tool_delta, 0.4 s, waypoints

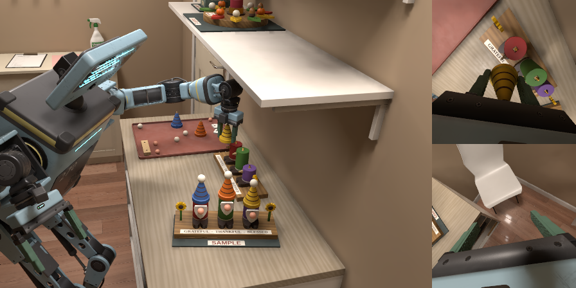R -312 653 689, 50 82 -28, -48 0 -88, 110. L 79 766 1481, -2 100 1, 80 2 -60, 57. Base. Camera 920, 2 48 88, 100 -5 0

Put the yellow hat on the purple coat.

R500500500500500500500 L467610491498500423496 B500500500
